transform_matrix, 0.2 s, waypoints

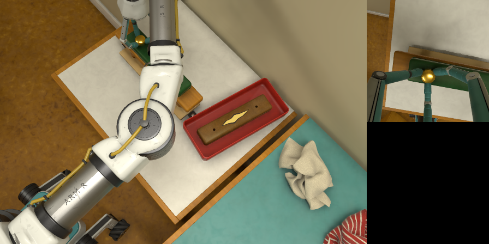R 675 14 137, 0 0 -100, -46 -89 0, 23, tips 0 -18 198, 16 9 199, -15 8 199. Camera 314 -411 1018, 27 18 -94, 64 -76 3
matrix: 0.889 -0.457 0.001 0.675 -0.457 -0.889 0.001 0.014 0.001 -0.002 -1.000 0.137; gripper: 0.023; thumb: 0.000 -0.018 0.198; index: 0.016 0.009 0.199; middle: -0.015 0.008 0.199

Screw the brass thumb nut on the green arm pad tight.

matrix: 0.411 -0.911 0.002 0.675 -0.911 -0.411 0.005 0.013 -0.004 -0.004 -1.000 0.137; gripper: 0.008; thumb: 0.000 -0.007 0.195; index: 0.000 0.000 0.193; middle: 0.001 0.000 0.192
